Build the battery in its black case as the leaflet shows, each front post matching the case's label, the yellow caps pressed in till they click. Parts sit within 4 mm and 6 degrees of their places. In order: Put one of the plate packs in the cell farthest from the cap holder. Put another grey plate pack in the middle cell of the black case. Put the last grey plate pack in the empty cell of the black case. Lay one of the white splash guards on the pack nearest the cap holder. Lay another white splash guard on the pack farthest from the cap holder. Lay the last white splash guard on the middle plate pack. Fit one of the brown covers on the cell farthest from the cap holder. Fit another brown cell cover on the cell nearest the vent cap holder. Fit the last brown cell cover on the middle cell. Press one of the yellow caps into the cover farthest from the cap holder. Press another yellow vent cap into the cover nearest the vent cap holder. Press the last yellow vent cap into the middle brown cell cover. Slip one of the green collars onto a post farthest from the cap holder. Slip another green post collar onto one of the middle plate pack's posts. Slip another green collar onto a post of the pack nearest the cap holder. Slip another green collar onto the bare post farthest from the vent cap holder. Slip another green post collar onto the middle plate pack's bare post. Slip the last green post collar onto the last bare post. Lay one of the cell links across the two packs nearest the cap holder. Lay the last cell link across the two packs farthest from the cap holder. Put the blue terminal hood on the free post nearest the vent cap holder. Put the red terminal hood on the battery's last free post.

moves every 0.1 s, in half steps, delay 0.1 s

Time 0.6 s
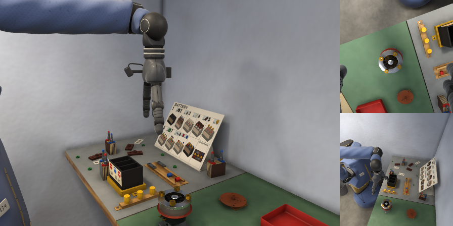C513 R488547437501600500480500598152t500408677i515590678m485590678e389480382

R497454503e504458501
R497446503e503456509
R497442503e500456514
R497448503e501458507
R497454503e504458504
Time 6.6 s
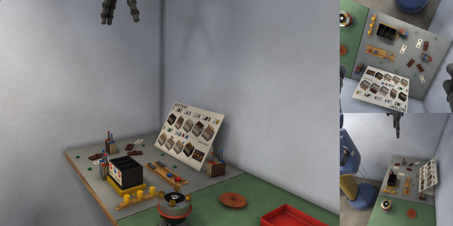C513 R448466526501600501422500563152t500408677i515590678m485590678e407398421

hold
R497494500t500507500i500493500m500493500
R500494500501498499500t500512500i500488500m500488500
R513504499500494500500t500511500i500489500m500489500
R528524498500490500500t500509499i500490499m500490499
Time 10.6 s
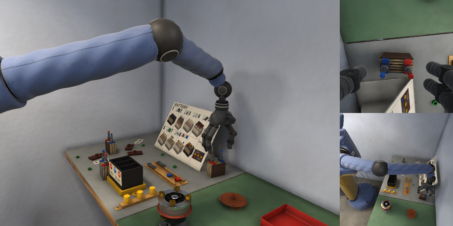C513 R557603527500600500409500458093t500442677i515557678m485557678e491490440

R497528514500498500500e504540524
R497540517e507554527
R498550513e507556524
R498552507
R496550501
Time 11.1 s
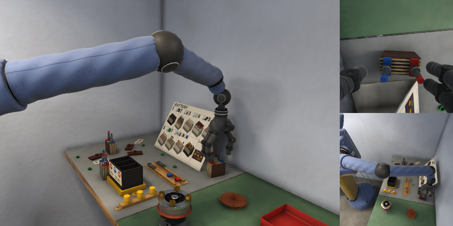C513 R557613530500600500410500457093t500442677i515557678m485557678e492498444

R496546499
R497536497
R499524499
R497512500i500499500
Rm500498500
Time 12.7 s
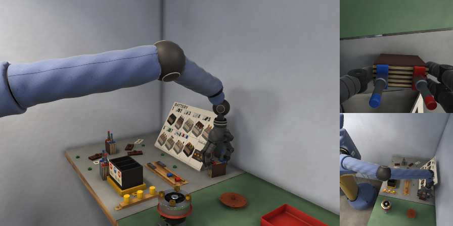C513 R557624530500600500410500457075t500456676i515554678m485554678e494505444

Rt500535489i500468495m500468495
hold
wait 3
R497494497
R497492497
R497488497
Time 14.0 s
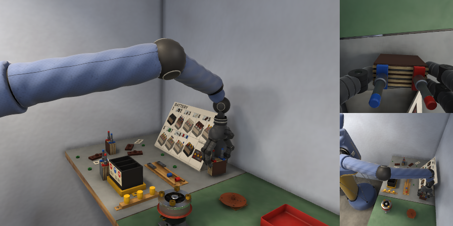C513 R557620530500600500410500456074t500457676i515553678m485553678e493503444

hold
hold
hold
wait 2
R494490500
R493488501
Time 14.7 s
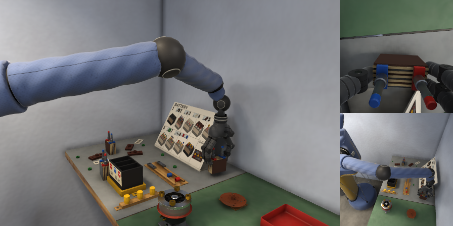C513 R557619530500600500410500456074t500457676i515553678m485553678e493502443

R493488501
hold
hold
R492490497
R486486497
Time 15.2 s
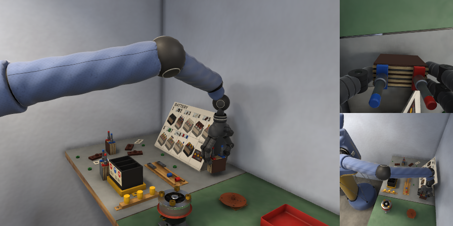C513 R557618531500600500410500456074t500457676i515553678m485553678e493502443

R469476494
R449466491
R425456486500498500500
R407448485499496501500e502468453
R393448482499496501500e501466452
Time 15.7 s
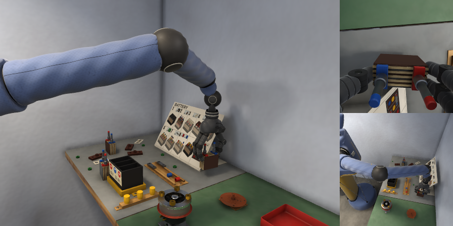C513 R542611528501600500411501455074t500457676i515553678m485553678e494495432

R386450483499496501500e501470455
R380458480499496501500e501476458
R380460480499496504500e499480462
R379464479499496504500e499484467
R379464481497496503500e498484475
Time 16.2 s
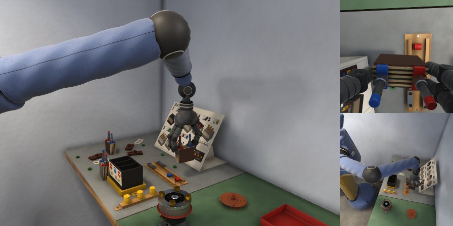C513 R515602524501600500412501452074t500456676i515553678m485553678e494488420

R377464483499496501500e497486480
R377462483499496501500e496484482
R377464480499496504500e496484487
R377466480499496504500e494484494
R377470480497496503500e486462500
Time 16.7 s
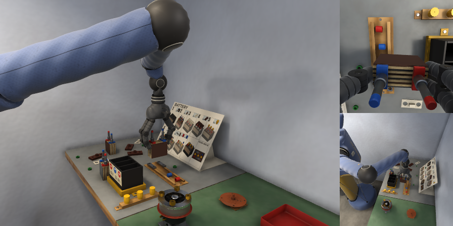C513 R485594518501600500414501449074t500457676i515553678m485553678e493483413

R379476481497494503500e481454510
R381484481e486466514
R388494483500496503500e491488517
R408502486e496500518
R431504489499498501500e498500516
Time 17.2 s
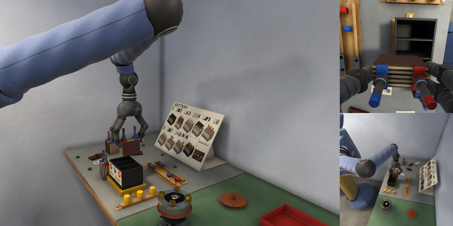C513 R455592513501600500416501446074t500457676i515553678m485553678e490474415

R456502492497498503500e500502511
R475498497e501504504
Re504506499
hold
R497494500
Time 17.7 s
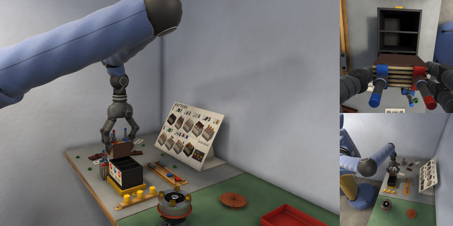C513 R447593512500600499416500445074t500456676i515553678m485553678e489474418

hold
hold
hold
R497494500
R499496501
R499502501
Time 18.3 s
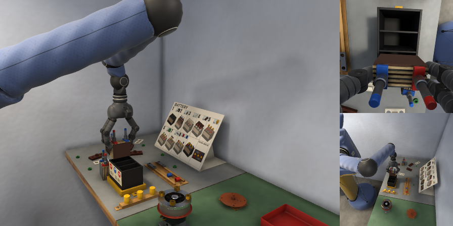C513 R447594512500600499416499445074t500456676i515553678m485553678e489474419

R499506501
R499512501
R499518501e506514503
R499532499e508522506
R497544497e510528510
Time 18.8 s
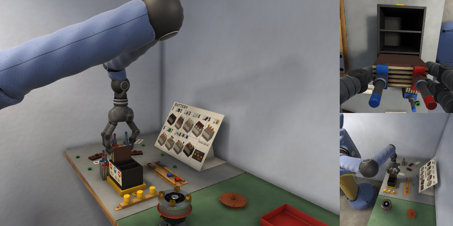C513 R448598513500600499416499445074t500456676i515553678m485553678e490476420

R496546499e510530510
R497540500e508528509
R497526500e508522503
R497510500e506514500
R496508499501500499500e504510499
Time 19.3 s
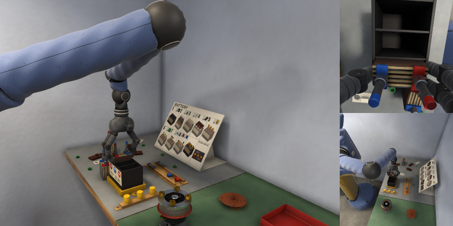C513 R448609513499600499416498445074t500456676i515553678m485553678e492482423

Re503506497
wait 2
R497504500t500518496i500484499m500484499
R497500500t500499500i500499500m500499500
R496498499t500499500i500501500m500501500
R496496499t500498500i500503500m500503500
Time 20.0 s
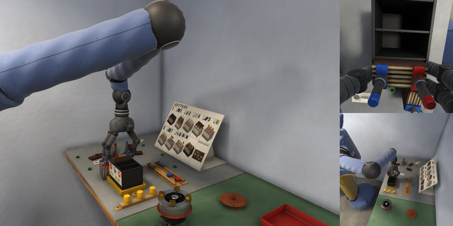C513 R448609513499600499417498445076t500455676i515553678m485553678e492482423

Rt500498500i500504500m500504500
Rt500488500i500508500m500508500
Ri500506500
R497494500i500502500m500503500
R494478506501496499500i500497500m500499500
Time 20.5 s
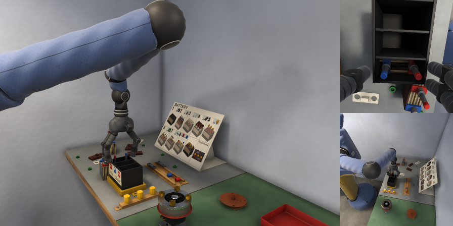C513 R448608513500600499416499445092t500445676i515560678m485560678e492482423

R491460517501492499500m500496500
R481452541500480500500
R472456566500466500500e477470559
R463470591500454500500e468470587
R456484607500444500500e463478606
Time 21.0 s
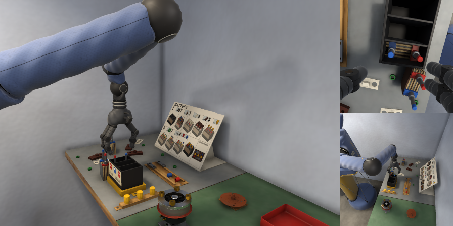C513 R445600521500600500425500434093t500442676i515558678m485558678e489476429

R453494615500440500500e459486613
R453496615501440501500e455492611
R455496614503440500500e452494605
R455496614503440500500e446496605
R452498614503440500500e439498607
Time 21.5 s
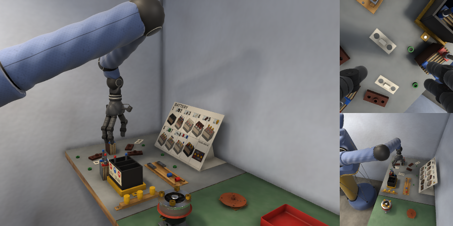C513 R433598553500600499474499403093t500442676i515557678m485557678e473471464

R453500615503440500500e436498601
R452500617503440500500e431500598
R455502614503440500500e428504595
R459506604503444500500e431508587
R463506591503452500500e438510574
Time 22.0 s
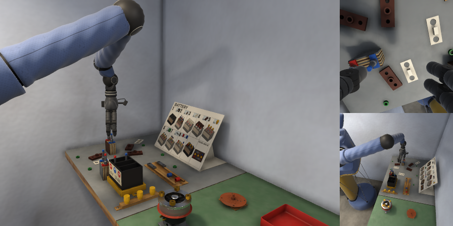C513 R422599580500600499523499403093t500442676i515557678m485557678e458470486

R474508565503466500500e454512553
R483506539503480500500
R493502515503490500500
hold
hold
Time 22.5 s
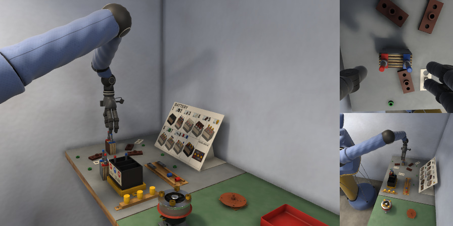C513 R416601595500600499549500413093t500442676i515557678m485557678e447471498

R497498500
hold
hold
R497498500
R497500500
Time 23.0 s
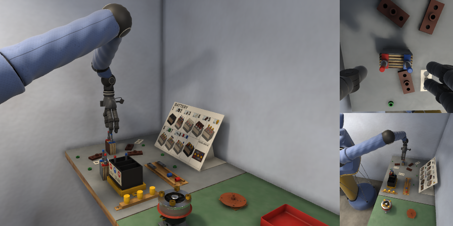C513 R416602595500600500549500413093t500442676i515557678m485557678e447471498

hold
hold
hold
R497504500
R499514499
R499530499500498500500
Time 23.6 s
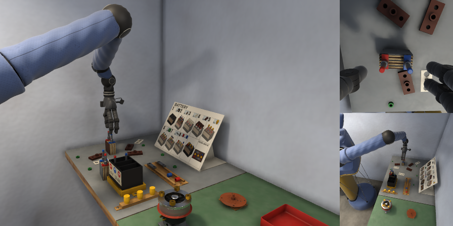C513 R416603595500600500549500413093t500442676i515557678m485557678e447471498

R497542500500496500500
R497548500
R496550499
R497550497
R499546499
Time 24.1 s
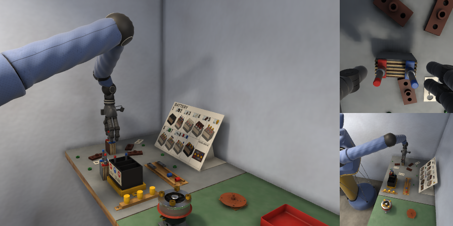C513 R416615595500600500551500414093t500442676i515557678m485557678e449478501

R497536500
R497522500
R496508499
R496502499
hold
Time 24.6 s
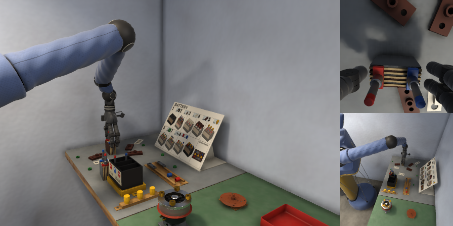C513 R416622595500600500551500414093t500442676i515557678m485557678e450484503

hold
Rt500507500i500491500m500491500
R496498501t500510500i500488500m500487500
Rt500510500i500488500m500487500
Rt500501500i500500501m500500501
R497498500t500512499i500492499m500492499
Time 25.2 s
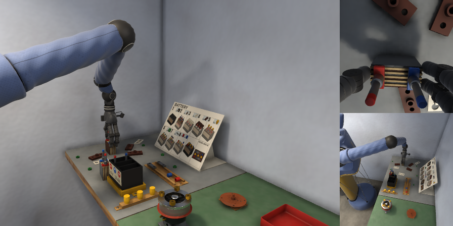C513 R416622595500600500551500414078t500449676i515549678m485549678e449484503

Rt500526496i500481497m500481497
Rt500536492i500472495m500472495
Ri500473495
Rt500537490i500469494m500469494
Ri500470494
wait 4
R499494499
R499492499
R497486500
R497478500
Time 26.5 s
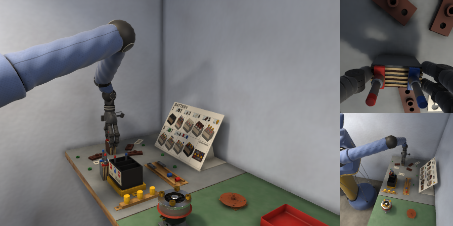C513 R416622595500600500551500414074t500451676i515548678m485548678e450484503

R496470501
R496470499
R496474499
hold
R499490501
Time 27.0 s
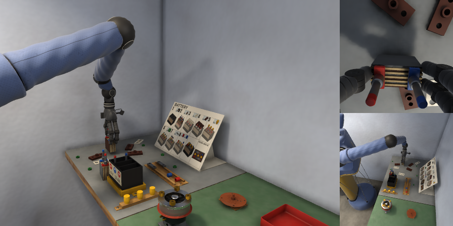C513 R416617595500600500551500414074t500451676i515548678m485548678e449481502

hold
hold
R497492494
R502488487500504500500
R509480472500514500500e516492482
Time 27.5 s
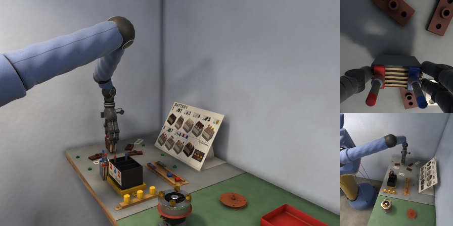C513 R416617595500600500551500414074t500451676i515548678m485548678e449481501

R518472452500522500500e532486464
R526462427500532500500e549484441
R532456407500540500500e562482423
R537450397500546500500e565478409
R538448393500550500500e564478402
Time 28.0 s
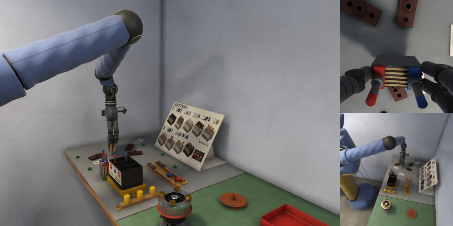C513 R422611581500600501530501405074t500451676i515548678m485548678e460476488

R540448392499550501500
R538446393499550501500
R538448393497550500500
R538448393497550500500e545486392
R540446392497550500500e540486386
